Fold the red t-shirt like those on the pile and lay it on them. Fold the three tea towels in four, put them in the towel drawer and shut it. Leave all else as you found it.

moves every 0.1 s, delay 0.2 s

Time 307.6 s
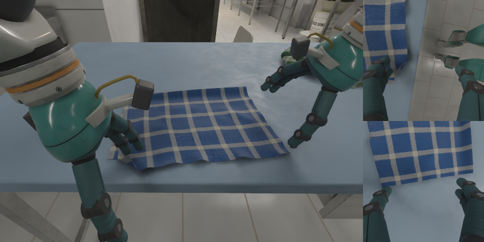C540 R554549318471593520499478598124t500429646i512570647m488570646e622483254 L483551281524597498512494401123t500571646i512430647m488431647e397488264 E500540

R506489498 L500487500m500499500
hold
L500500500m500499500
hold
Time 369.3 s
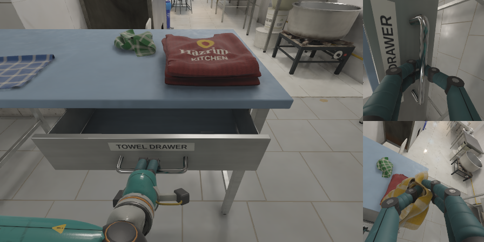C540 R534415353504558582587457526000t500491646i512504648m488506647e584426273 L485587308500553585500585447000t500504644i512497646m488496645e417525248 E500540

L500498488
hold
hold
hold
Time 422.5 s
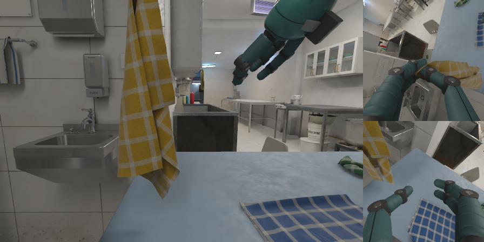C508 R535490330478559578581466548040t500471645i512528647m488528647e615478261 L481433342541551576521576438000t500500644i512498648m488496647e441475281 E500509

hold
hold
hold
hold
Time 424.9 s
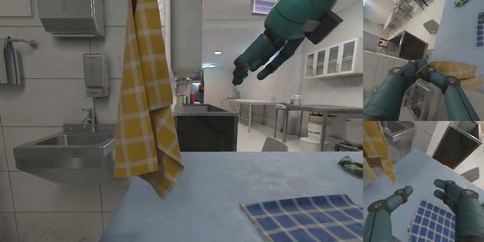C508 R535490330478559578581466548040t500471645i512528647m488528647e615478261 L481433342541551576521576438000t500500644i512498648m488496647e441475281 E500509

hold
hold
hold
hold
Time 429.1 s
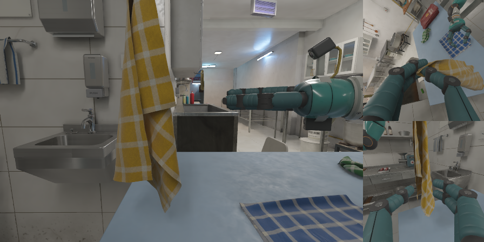C508 R525502321406501534534499594035t500474645i512525647m488525647e620519240 L481433335581551529474576440000t500500644i512500646m488494648e427468279 E500509

R496505497502491509500 L500501498500509500500e499492499
R498503498
hold
R500500500500500500500 L500499499
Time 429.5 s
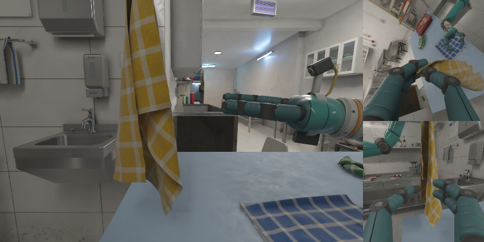C508 R524504320403488522522499598035t500474645i512525647m488525647e610530240 L481433334584551519467576444000t500500644i512500646m488494648e427464279 E500509

hold
hold
hold
hold
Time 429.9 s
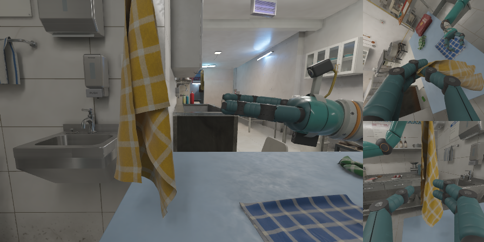C508 R524504320403488521522499598035t500474645i512525647m488525647e610530240 L481433333584551519467576444000t500500644i512500646m488494648e427464279 E500509

hold
hold
hold
hold
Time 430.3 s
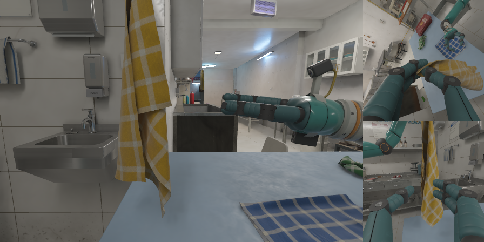C508 R524504320403488521522499598035t500474645i512525647m488525647e610530241 L481433333584551519467576444000t500500644i512500646m488494648e427464279 E500509

hold
hold
hold
hold
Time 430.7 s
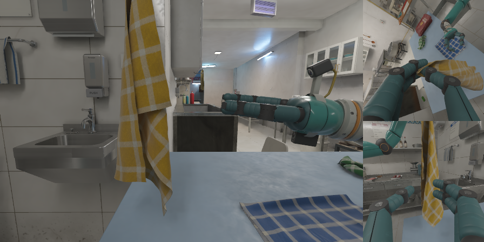C508 R524504320403488521522499598035t500474645i512525647m488525647e610530240 L481433333584551519467576444000t500500644i512500646m488494648e427464279 E500509

hold
hold
hold
hold
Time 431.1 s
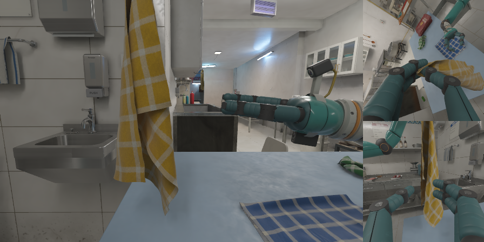C508 R524504320403488521522499598035t500474645i512525647m488525647e610530240 L481433333584551519467576444000t500500644i512500646m488494648e427464279 E500509

hold
hold
hold
hold
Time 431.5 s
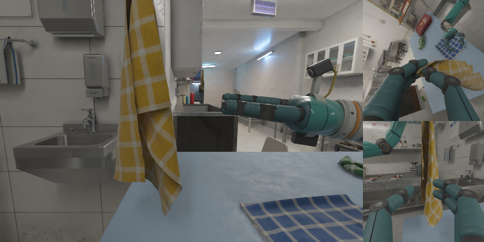C508 R524504320403488521522499598035t500474645i512525647m488525647e610530240 L481433333584551519467576444000t500500644i512500646m488494648e427464279 E500509

R492500501t500501500i500499500m500499500
R484499502t500506499i500496499m500496499
R480498501t500503500i500498500m500498500
R481497501t500509497i500493498m500493498
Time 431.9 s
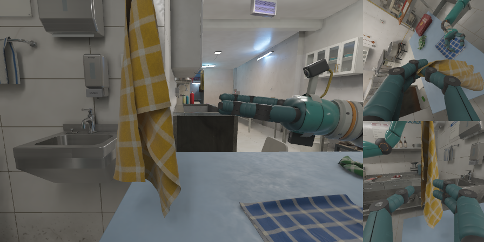C508 R521504320403488521522499598034t500474645i512525647m488525646e609530241 L481433333584551519467576444000t500500644i512500646m488494648e426464279 E500509

R482498502t500502500i500499500m500499500
R481498501t500507498i500495499m500495499
R481498501t500499501i500501501m500501501
R481498502t500504499i500496499m500496499
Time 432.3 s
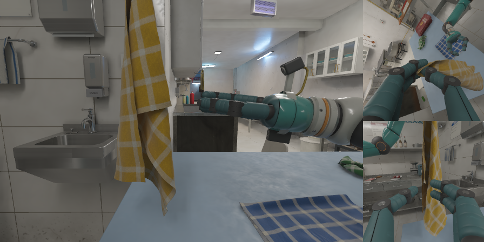C508 R512503321403488521522499598022t500481644i512520646m488520646e604531245 L481433333584551519467576444000t500500644i512500646m488494648e427464279 E500509

R481498502t500498501i500501500m500501500
R483498501t500505499i500496499m500496499
R490499500t500499501i500501501m500501501
Rt500504499i500496500m500497500
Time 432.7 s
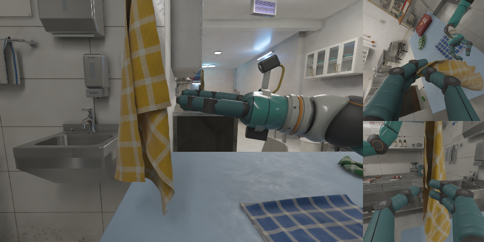C508 R504502321403488521522499598019t500483644i512519645m488519645e601530248 L481433333584551519467576444000t500500644i512500646m488494648e427464279 E500509

R500500500t500496501i500501501m500501501
Rm500501501
Rt500495502
hold
hold
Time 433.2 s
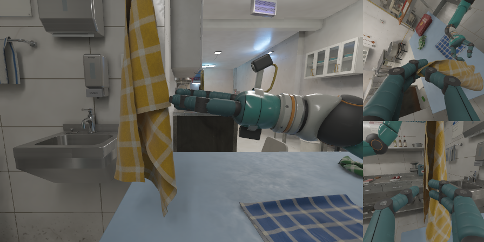C508 R503502321403488521522499598020t500481645i512518646m488518646e600530249 L481433333584551519467576444000t500500644i512500646m488494648e427464279 E500509

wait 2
R496499501
R492498503t500501500
R490498503
R490498502e497496506
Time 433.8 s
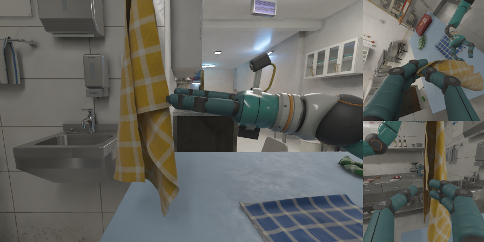C508 R501501322403488521522499598022t500479646i512518646m488519647e600530250 L481433333584551519467576444000t500500644i512500646m488494648e427464279 E500509

R491498502
R492498503t500501499m500499500
R491498502t500501500i500499500
R491497502
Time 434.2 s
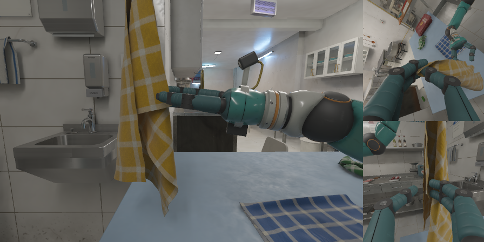C508 R497501323403488521522499598021t500480646i512518646m488519647e598529252 L481433333584551519467576444000t500500644i512500646m488494648e427464279 E500509

R494498502
hold
hold
hold
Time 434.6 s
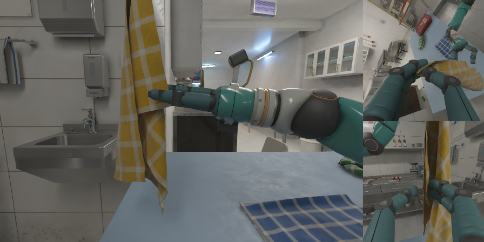C508 R494500324403488521522499598020t500481646i512518646m488518647e595528254 L481433333584551519467576444000t500500644i512500646m488494648e427464279 E500509

hold
hold
hold
Rt500506500i500496500m500495500
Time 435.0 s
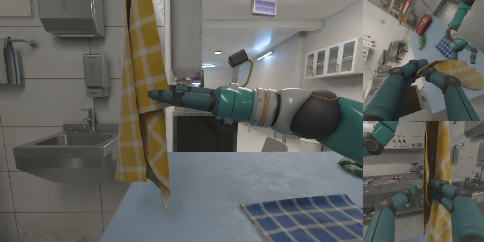C508 R494500324403488521522499598019t500481646i512518646m488518647e595528254 L481433333584551519467576444000t500500644i512500646m488494648e427464279 E500509

R500500501
R500500502t500506500i500496500m500495500
R500500502t500506500i500496500m500495500
Rt500506500i500496500m500495500
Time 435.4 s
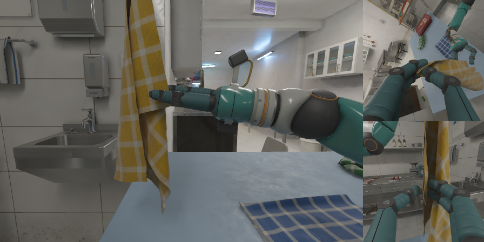C508 R494500324403488521522499598011t500486646i512515646m488514647e595528254 L481433333584551519467576444000t500500644i512500646m488494648e427464279 E500509

Rt500506500i500496500m500495500
Rt500506500i500496500m500495500
Rt500506500i500496500m500495500
Rt500506499i500495500m500494499
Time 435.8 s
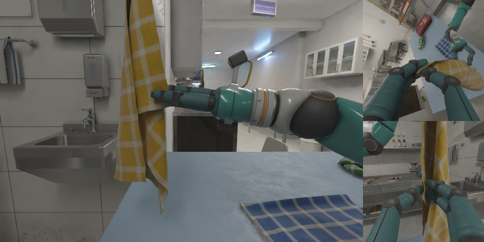C508 R494500324403488521522499598000t500493646i512511646m488509647e595528254 L481433333584551519467576444000t500500644i512500646m488494648e427464279 E500509

Rt500502499i500493500m500492499
Ri500492499m500492499
Rt500506497i500495498m500496498
Rt500518492i500489494m500489494
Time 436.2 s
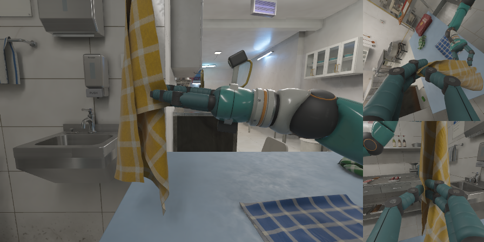C508 R494500324403488521522499598000t500491648i512509649m488506648e595528254 L481433333584551519467576444000t500500644i512500646m488494648e427464279 E500509

Rt500527486i500482491m500482490
Rt500531482i500477488m500478488
hold
hold
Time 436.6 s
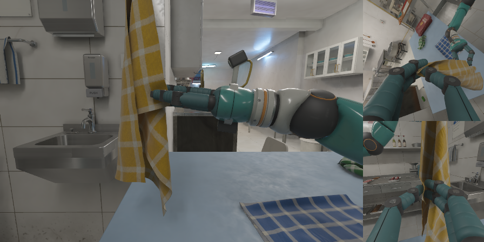C508 R494500324403488521522499598000t500494647i512510648m488507648e595528255 L481433333584551519467576444000t500500644i512500646m488494648e427464279 E500509

hold
hold
hold
hold
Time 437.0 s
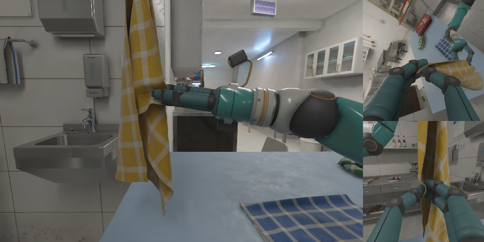C508 R494500324403488521522499598000t500496646i512509648m488506647e595528255 L481433333584551519467576444000t500500644i512500646m488494648e427464279 E500509

hold
hold
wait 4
R505500498502501496500 L498502498500498500500
R510499496503503492500 L496504495500496500500e489510499
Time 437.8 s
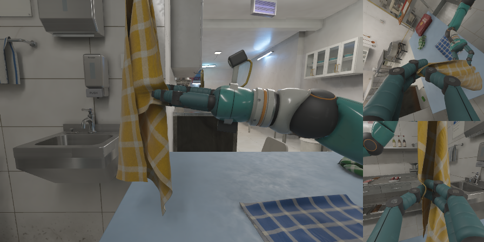C508 R494500324403488521522499598000t500496646i512509648m488506647e595528255 L481433333584551519467576444000t500500644i512500646m488494648e427464279 E500509

R513498495503504491500 L495504494499495500500e485511497
R513497494503504491500t500526483 L495505494499494500500e485511497
R513497495504503491500 L495505494499494499500e488512497
R514496495504503491500 L496505494499495499500
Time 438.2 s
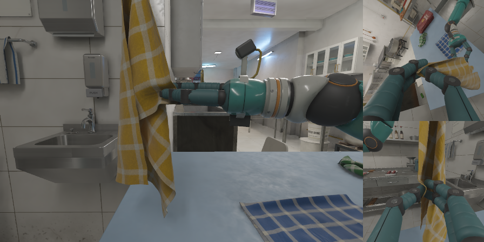C508 R499499323403498526526493596000t500496646i512509648m488506647e602523254 L480434332582551525471575441000t500500644i512500646m488495648e423467278 E500509

R514495495503503491500 L496505494500495499500
R515495496503504491500 L495506494499495500500
R515493496504504490500e522467497 L495506494499494500500
R515492496504503490500e520466497 L496505494499494499500
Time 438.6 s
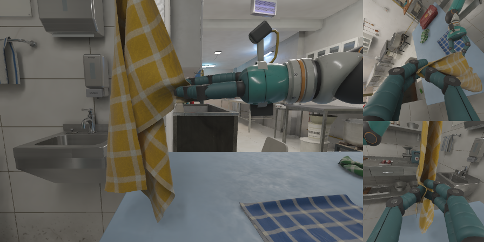C508 R506498321406511532530483594000t500497646i512509648m488506647e615510253 L477437329580550532478575438000t500500644i512500647m488495648e417474277 E500509

R515491496503503491500 L496505495499495499500
R515490496503504491500 L496505495499495500500
R515489496503504491500 L496504494500494500500
R515489496503503491500 L495505494499494499500
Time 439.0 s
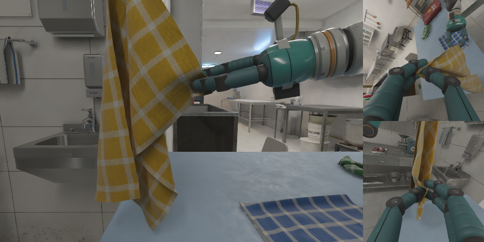C508 R512494319410521537532475591000t500497646i512508648m488506647e621499251 L476439327578550538483575436000t500500644i512499647m488495647e415477276 E500509

R515488497503503490500 L495506494499494499500
R514486497504503490500 L496505494499494500500
R513486497504504491500 L496505495499494500500
R513485497503504491500 L496505494499494500500
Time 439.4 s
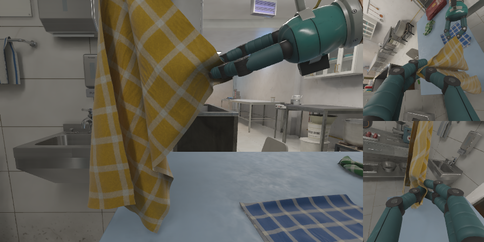C508 R520488318416533544532464588000t500497646i512508648m488506647e627484248 L474442324574550545490574434000t500500644i512499647m488495647e411481274 E500509

R513484497503503491500 L495505494500494499500
R512483497504503491500 L495504494500495499500
R510483497504504490500 L496505495499495500500
R509483498503504490500 L496505494499494500500
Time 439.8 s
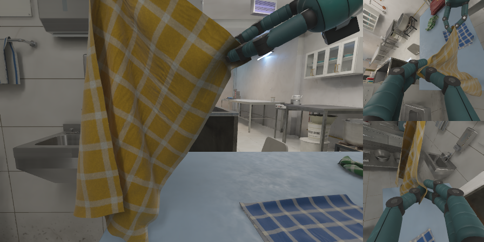C508 R525483317423540549532457584000t500497646i512508648m488505647e629477246 L472444322571549551496574433000t500500644i512499647m488495647e409483273 E500509

R509483498503504491500 L496505494499494499500
R508483497503503491500 L495505495499494499500
R507482497503503491500 L496505495499494500500
R506482498504504491500 L496505494500494500500
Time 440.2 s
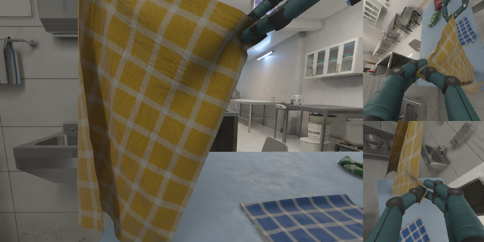C508 R529475315432548556530448580000t500497646i512508648m488505647e629469244 L470446320567549556503573432000t500500644i512499647m488496647e406486272 E500509

R504483498504504491500 L496505494500494500500
R503483497503504491500 L496505494499494499500
R503483497503504490500 L496505495499494499500e492501495
R502484497503504490500 L495505495499494500500e488499493
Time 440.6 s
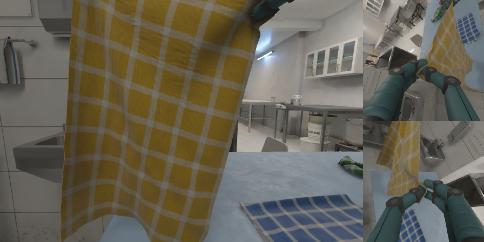C508 R532467314443554562526440576000t500497646i512508648m488505647e628463245 L468448317561550561509573432000t500500644i512499647m488496647e404488270 E500509

R501484497504503491500 L495505494499495500500e488498493
R500485497504503491500 L496505494500495499500e488499493
R499486498503504491500 L496505495500494499500
R499486498503504491500 L496505495499494500500
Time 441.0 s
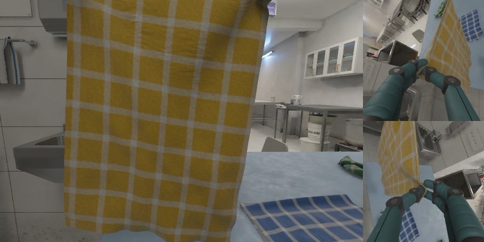C508 R533460313456558568520432571000t500497646i512508648m488505647e623455249 L466451315556549566516572433000t500500644i512499647m488496647e398488267 E500509

R498486497504504491500 L496505494499494500500
R499488496503504491500 L496504494500494500500
R499493497502502494500 L497502496
L498501499
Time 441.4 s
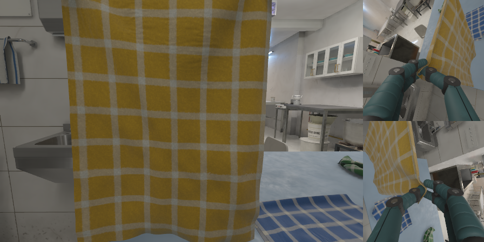C508 R532454311468560573514427566000t500497646i512508648m488505647e618449252 L464453312550550571523571434000t500500644i512499647m488496647e396488265 E500509

R501500501
hold
hold
hold
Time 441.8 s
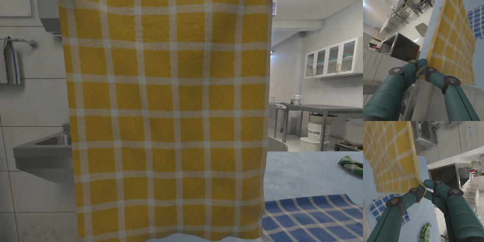C508 R532453311470560574513426566000t500497646i512508648m488505647e617448253 L464453312550550571523571434000t500500644i512499647m488496647e396488265 E500509

hold
E500502
E500517
E500544
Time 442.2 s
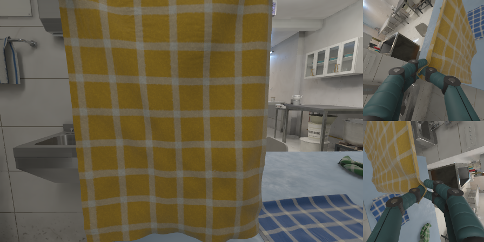C508 R532453311470560574513426566000t500497646i512508648m488505647e617448253 L464453312550550571523571434000t500500644i512499647m488496647e396488265 E500509

E500573
E500589
E500583
E500556
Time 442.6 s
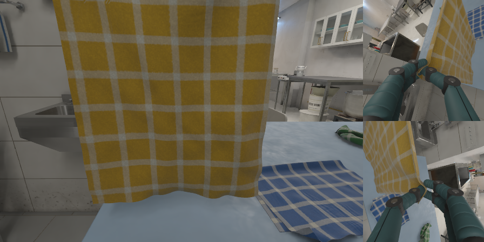C520 R532447311470560574513426566000t500497646i512508648m488505647e617442253 L464447312550550571523571434000t500500644i512499647m488496647e396482265 E500520

hold
hold
hold
hold
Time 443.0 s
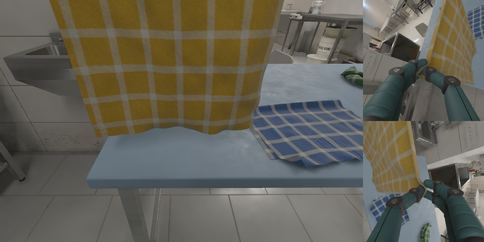C534 R532441313470560574513426566000t500497646i512508648m488505647e617435255 L464441314550550571523571434000t500500644i512499647m488496647e396476267 E500534

hold
hold
hold
hold
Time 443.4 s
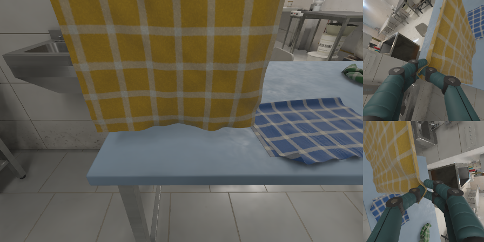C534 R532440313470560574513426566000t500497646i512508648m488505647e617435255 L464440314550550571523571434000t500500644i512499647m488496647e396475267 E500534

hold
hold
hold
R500503492498500500500e503497495 L499502492498500500500e493495495
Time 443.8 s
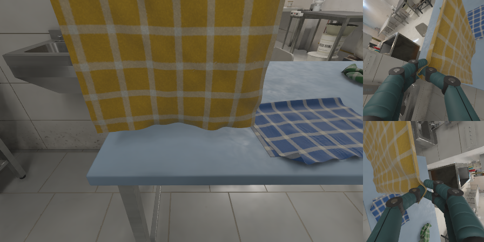C534 R532440313470560574513426566000t500497646i512508648m488505647e617435255 L464440314550550571523571434000t500500644i512499647m488496647e396475267 E500534

R500505484496499500500 L498504484496501500500e486490490
R500505479495499500500 L498504480495501500500e487491490
R500507479495499500500 L499506480495501501500e487491490
R501506481495499500500 L499505481495501501500e485489488
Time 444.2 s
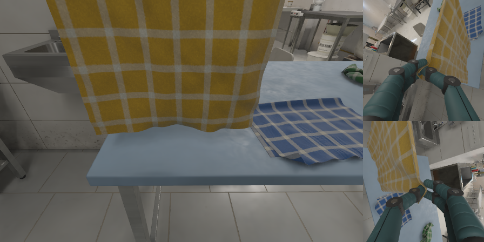C534 R532442309469563572513428568000t500497646i512508648m488505647e618434253 L463442309550552569523569431000t500500644i512499647m488496647e393474265 E500534

R501507481494499500500 L498506481495501500500e489493491
R500505480495499500500 L498505480495502500500e493497494
R500507481495500500500 L498507481495502501500
R500510484496500500500 L499509484496501501500
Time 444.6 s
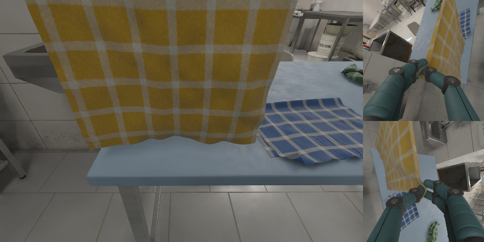C534 R532445300468568566512433574000t500497646i512508648m488505647e619433251 L463445300551557564521564426000t500500644i512499647m488496647e388470260 E500534

R501515488497499500500 L499515488
R501517490498499500500 L499517490498500500500
R501518490498500500500 L499517490497500500500
R501518490498500500500 L499517490
